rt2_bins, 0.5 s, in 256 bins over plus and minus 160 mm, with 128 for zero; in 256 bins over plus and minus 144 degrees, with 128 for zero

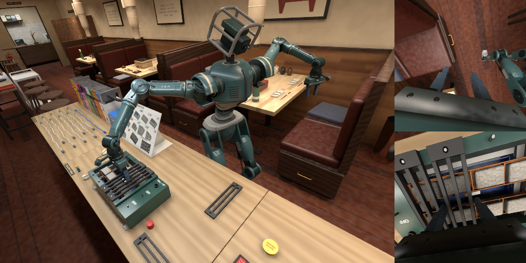R 60 -736 118, 0 -1 -100, -97 -25 0, 65. L 222 536 239, -1 1 -100, -26 -97 0, 52. Base. Camera 914 -737 814, -74 40 -54, 52 85 -9

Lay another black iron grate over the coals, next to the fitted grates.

0 131 131 147 128 128 128 80 128 128 128 128 128 128 134 128 128 128
